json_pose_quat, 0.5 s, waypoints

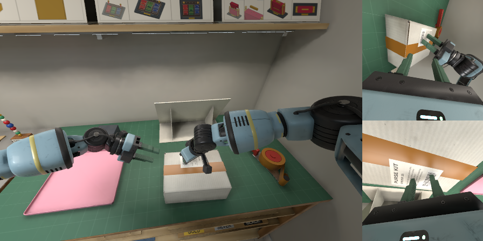R 492 -63 120, 29 17 -94, -51 86 0, 35. L 467 87 189, 1 -87 -49, 1 -49 87, 50. Base. Camera 133 -5 627, 78 -4 -62, -6 -100 0
{"right": {"position": [0.492, -0.063, 0.120], "rotation": [0.167, -0.263, 0.949, 0.044], "gripper": 0.035}, "left": {"position": [0.467, 0.087, 0.189], "rotation": [0.503, 0.864, 0.007, 0.002], "gripper": 0.050}, "base": [0.000, 0.000, 0.000]}

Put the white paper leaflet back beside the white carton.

{"right": {"position": [0.492, -0.062, 0.166], "rotation": [0.162, -0.259, 0.951, 0.045], "gripper": 0.036}, "left": {"position": [0.468, 0.087, 0.188], "rotation": [0.504, 0.864, 0.012, 0.000]}}
